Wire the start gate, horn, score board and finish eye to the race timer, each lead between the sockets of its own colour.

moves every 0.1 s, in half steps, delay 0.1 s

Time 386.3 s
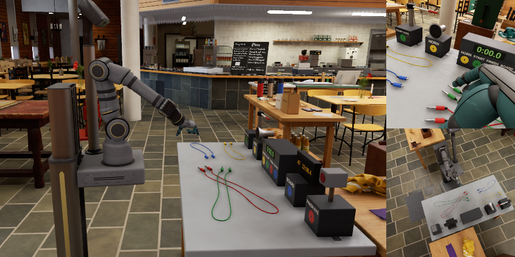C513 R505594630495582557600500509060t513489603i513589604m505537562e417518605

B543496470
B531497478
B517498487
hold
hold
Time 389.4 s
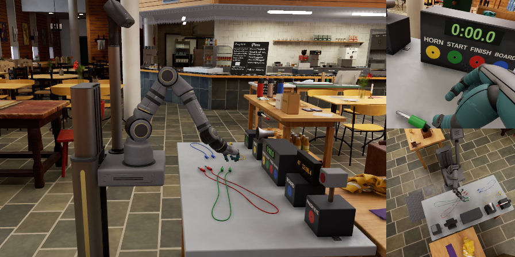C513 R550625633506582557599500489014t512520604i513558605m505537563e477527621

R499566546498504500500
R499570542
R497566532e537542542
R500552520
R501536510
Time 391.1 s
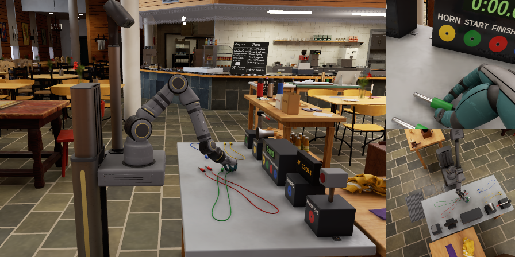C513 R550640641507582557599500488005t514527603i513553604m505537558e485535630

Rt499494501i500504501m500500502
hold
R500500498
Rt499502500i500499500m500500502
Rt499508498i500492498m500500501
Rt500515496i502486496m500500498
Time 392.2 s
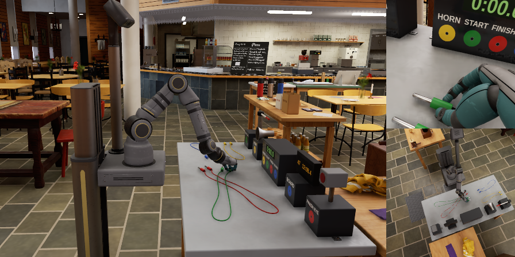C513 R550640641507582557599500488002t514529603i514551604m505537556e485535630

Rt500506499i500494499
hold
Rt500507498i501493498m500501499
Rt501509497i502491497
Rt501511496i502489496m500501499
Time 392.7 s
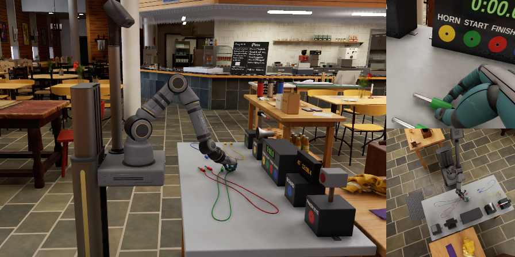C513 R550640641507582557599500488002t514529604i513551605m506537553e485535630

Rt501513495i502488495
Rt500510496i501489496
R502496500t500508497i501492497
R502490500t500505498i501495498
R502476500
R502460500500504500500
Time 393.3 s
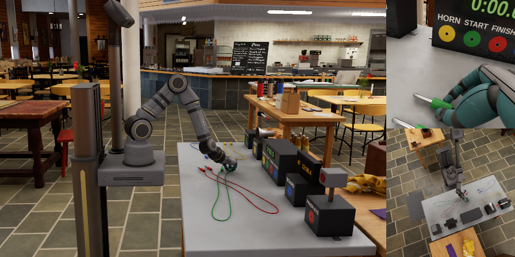C513 R550640641507582556599500488003t513529603i513551604m506538553e484534629

R504442498492514501500
R510430497482528502500t501506499
R518428496473548507500
R522434496467566512500
R524444495471580515500t501509497i501492498
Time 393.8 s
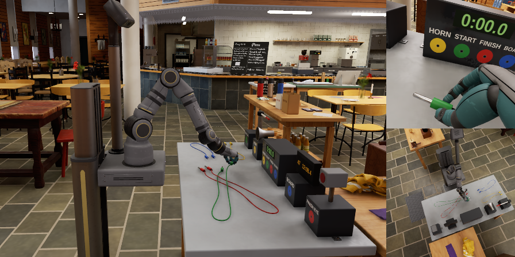C513 R553628640515588546596499471003t514529604i514551604m506538553e472526630

R524452499480590516500t501511496i501490497
R528460503489594509500t502512495i502489496
R532466503498598500500t501514495i502486495e462580633
R532482503505598487500t502515494i503485494e479596619
R532498499510596477500t502516494i503484494
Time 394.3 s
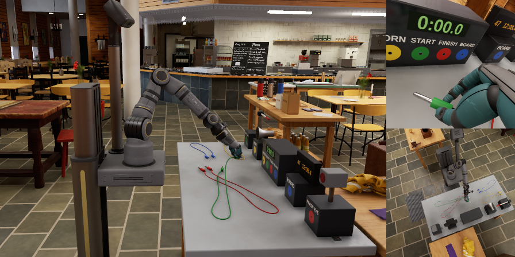C513 R558621638528593523562501421002t514530603i513550604m506538553e462536654

R532516497511588469500t502517494i503484494
R534526496508578465500
R532530499507556469500
R530528497504536477500i501483493
R522520498502520486500t503514495i500485494
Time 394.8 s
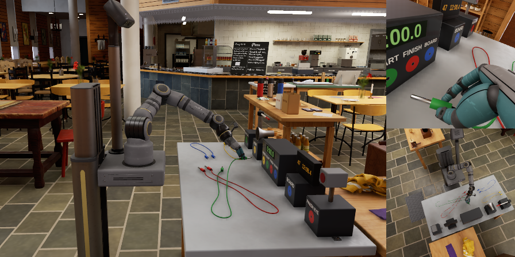C513 R566624638554584507513500401001t513530604i516550605m506538553e464556668

Rt503508497i498491496
Rt503506498i498493497
R502502498500500500500i500494498
hold
hold
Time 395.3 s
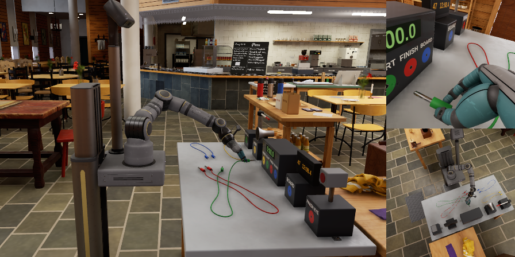C513 R568626638557582504507500400002t515529604i513551604m506538553e465559669

hold
hold
hold
R500498496
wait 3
R508504499
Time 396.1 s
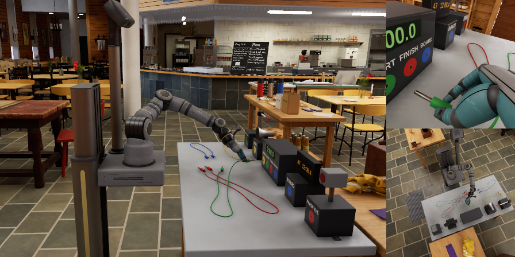C513 R568626637557582504508500400002t515529604i513551605m506538553e465559669

R518510498500500502500
R536518496500498504500t500507498i501493498
R548524497
R556524496500498504500
R554520498500498504500
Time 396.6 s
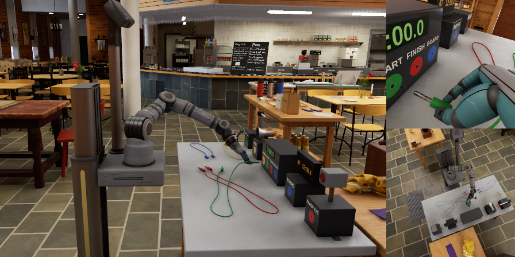C513 R574629637556583505508500400002t515529604i513551605m506538553e471562667

R544512497
R530504499
R518502500
hold
hold
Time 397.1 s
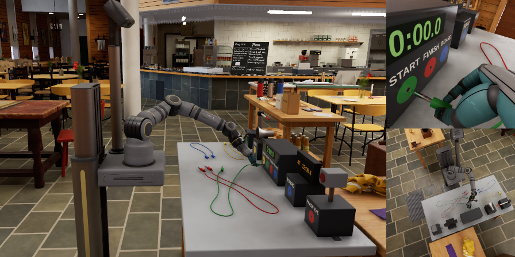C513 R580631637555584505509500400002t515529604i513551605m506538553e477565665

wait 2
R504498498
R508498497
R514498497
R518498498
R524498499
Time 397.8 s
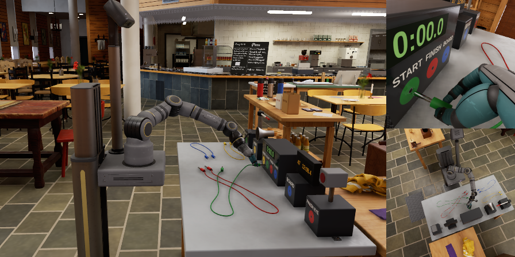C513 R582631637555584505509500400002t515529604i513551605m506538553e478566664

R526498499
R524498499
R518500500
R512500499
Rt501510497i501490497
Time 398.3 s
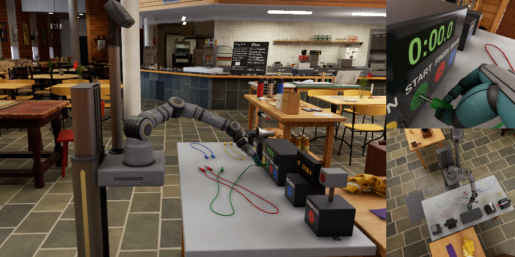C513 R586631638554584505509500400002t513529604i513551605m506538553e482568662

Rt502512496i502488496
Rt502514495i502486495
Rt503516494i503484494
Rt503518493i503483493
Rt503514495i503486495
Rt501505499i501495499
R502498498t500499500i500501500
R500498498500500498500t500499500i499501500
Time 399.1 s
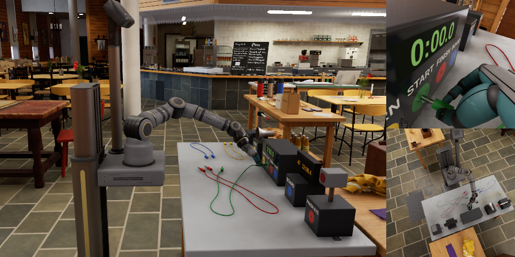C513 R586631637554584505509500400002t512529604i514551605m506538553e482568662

R498500498501500494500t500498500i499502500
R490504497502500482500i500502500
R481508496503502468500
R475510497503502455500t500499500
R474510497504502447500i500499500
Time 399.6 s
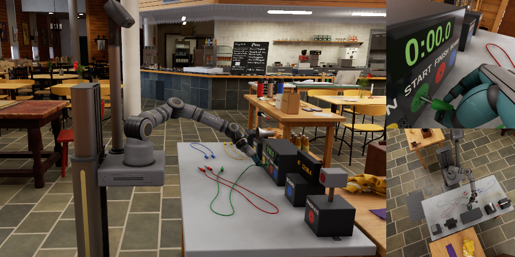C513 R585631637563577505508500400006t512526604i513553605m506538553e476571667

R474510497504502443500i500499500
R474510497504502445500t501498500i500501500m500499504
R482504498504502459500m500499505
Rt500498500
Ri500501500m500500504
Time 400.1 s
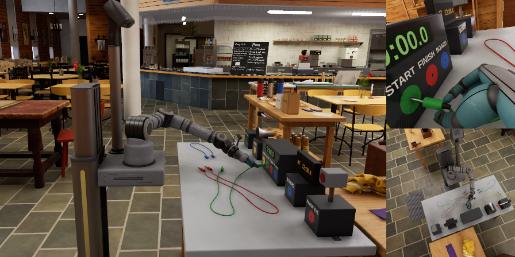C513 R581633637585552506507500400008t513525604i513554605m506537556e464586673

Rm500500504
Ri499501500m500500504
R500500498m500500502
R500498498500498502500t500496500i499504500m500500502
R494486497499494512500i500503500
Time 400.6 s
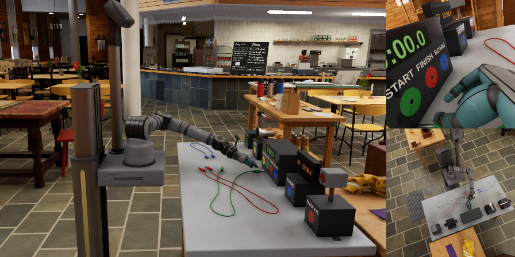C513 R580632637586550506507500400010t512523604i512556605m506536561e464587673

R487472493497488525500
R475460491495480545500
R469456489490474559500
R467466489490472561500
R473480493491476551500
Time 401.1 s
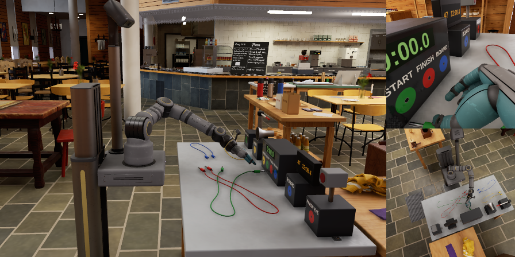C513 R575627636568572513519499402014t512520604i513558605m506536562e467562669

R483492496494484535500
hold
hold
hold
hold
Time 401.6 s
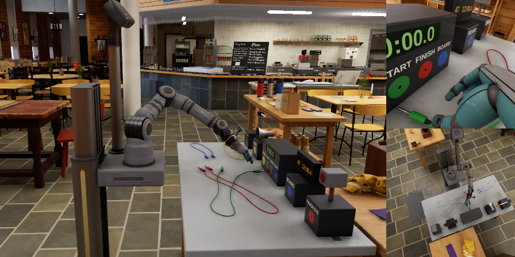C513 R573626636555582515526500403014t512520604i513558605m506536562e469554664

hold
R512502501
R525508503
R541520508500498500500
R549530511
R543546509
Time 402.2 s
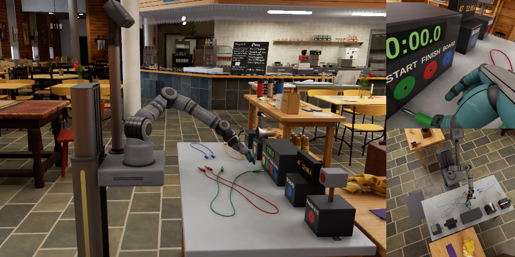C513 R578629637555582515527500404014t512520604i513558605m506536562e473557664

R531554507
R517556504
R508550501
R502538500
R500526498
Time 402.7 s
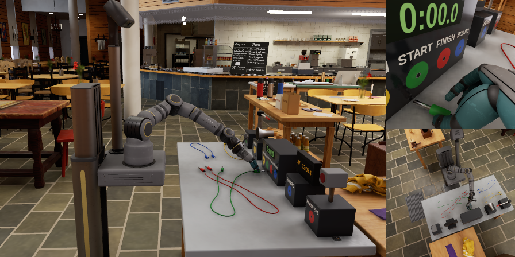C513 R582639638555582515527500404014t512520604i513558605m506536562e478565664

hold
R500506498
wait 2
Rt500502500i500498500
Rt500504500i500496500
hold
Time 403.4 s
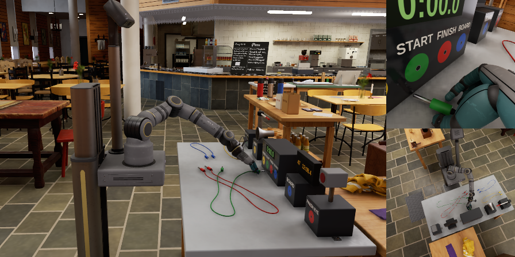C513 R582640638555582515527500404013t513521604i513557605m506536562e478566664

Ri500496500
Rt499503500i500496500
Ri500496500
Rt499503500i500495500
Rt500503500i501495500
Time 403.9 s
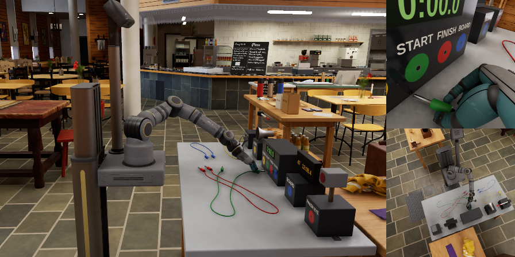C513 R582640638555582515527500404006t513525604i513552605m506536562e478566664

Rt500503500i501495500
Rt500502500i501497499
Rt500510497i501490496m500500498
Rt501517494i503483493m500500497
Rt501520493i503482492
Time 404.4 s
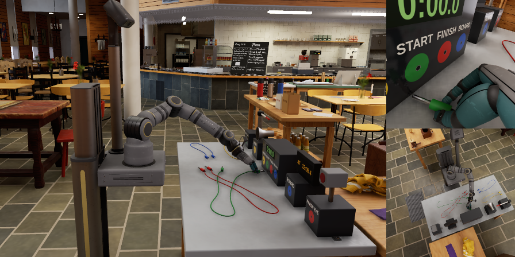C513 R582640638555582515527500404003t513526604i513548605m506536561e478566664

Rt501517494i502484493m500500497
Rt501518493i500483492m500500497
Rt502519493i501482492
Rm500500497
hold
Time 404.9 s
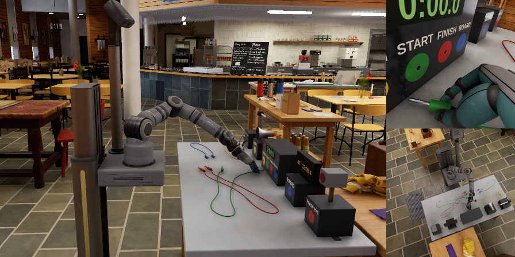C513 R582640638555582515527500404002t513528604i517548605m506537557e478566664

hold
Rt503519493m500500498
hold
R500498498
R500492498t504519493m500501499
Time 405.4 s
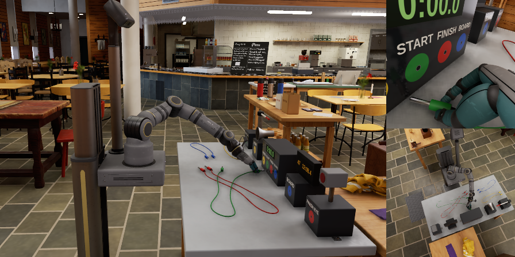C513 R582640638555582515527500404002t513528604i516548605m506537554e478566664

R496482498t504516494i501484493
R492470497t503510497i499490496m500501499
R479452496500504500500t503508498i498492497
R469438495500510500500
R457440493500524500500i500492497
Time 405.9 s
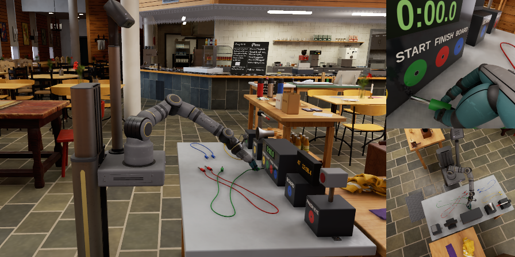C513 R580635638555582515526500403004t514527604i514548605m506538553e475562665

R453452491500534500500
R477478492500532500500t501511496
R506500495500522500500t501513496i501490497
R526512499500512500500t501510497i501491497
R530512499t500508497i501491497
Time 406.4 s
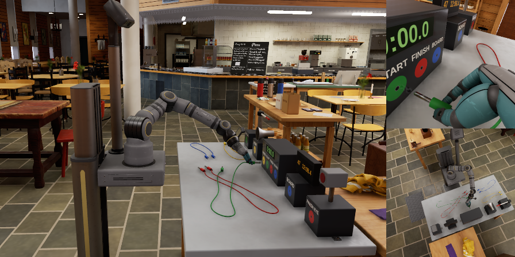C513 R575629637557582505509500400003t515528604i513549606m506538553e472562666

R522508500t500507498
hold
Rt500508498
R502500498
hold
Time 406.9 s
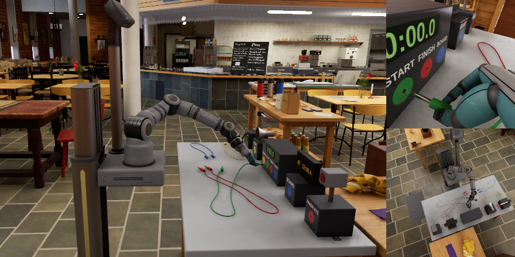C513 R579630637557582504508500400003t515527604i513549605m506538553e475564666

hold
R504500498502500498500
R508502499502498496500
R514502500501498494500
R518504502501496492500
R520502500
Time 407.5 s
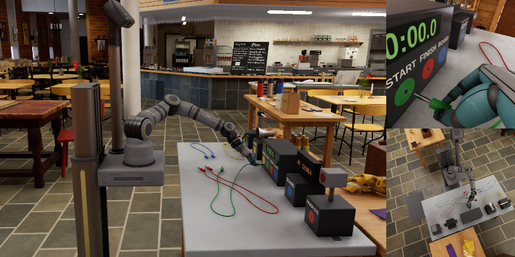C513 R580631637559581505508500400003t515527604i513549605m506538553e475566666

R518502500
R516500498500498498500
R512500499
hold
hold
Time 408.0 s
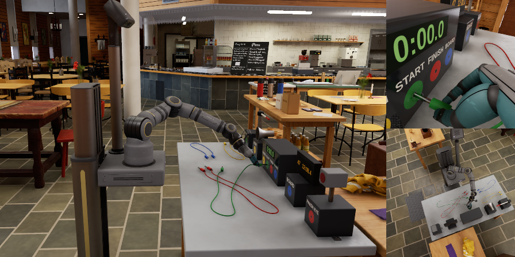C513 R583631637561579506510500400003t515527604i513549605m506538553e477567665

hold
hold
R504500498t499510497i502490496
R508500497
R514500499i502489497
R518498498t500511497
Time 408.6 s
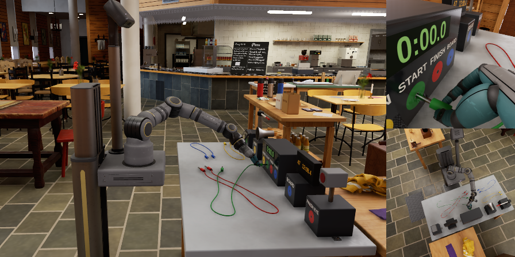C513 R584631637561579506510500401003t514527604i514549605m506538553e478567665

R518498500
R516498500
Rt502513496i502486494
R510500499t504515495i503483493
Rt504517494i503482492
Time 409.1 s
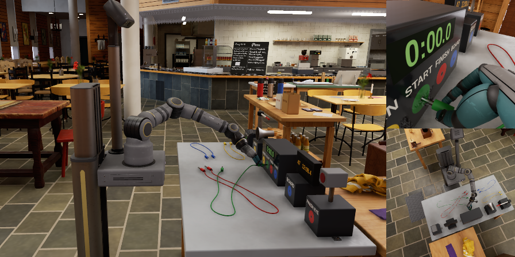C513 R586631637560579506510500400003t511528604i513549606m506538553e480568664

Rt505520493i503480491
Rt505522491i500478489
Rt506523490i499477488
Rt507523490i502478489
Rt506518493i502483492
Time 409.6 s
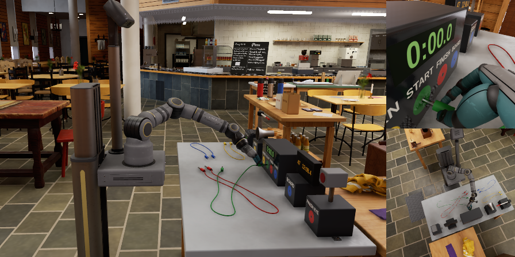C513 R587631637561579506510500400002t510528604i515548605m506538553e480568663

R502502498t502506498i501494498
R500500498t500499500i501500500
Rt500499500i501501500
R498500498500500498500t500499500i500502500
R494500499501502490500t500498500i500502500
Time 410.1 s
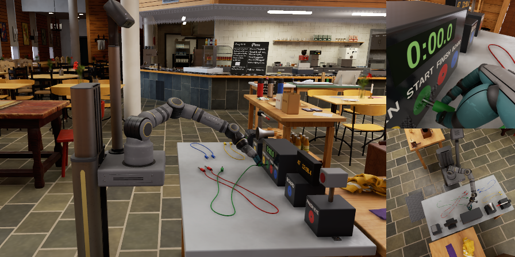C513 R587631637561579506510500401005t510526604i514550606m506538553e480568664

R488500497502502480500t501496500i500505500m500500501
R484502498503502472500i499505500m500499505
R480502498504502465500t502499500m500498506
R478506498504504463500m500499506
R478506498504504461500i499500500m500500505
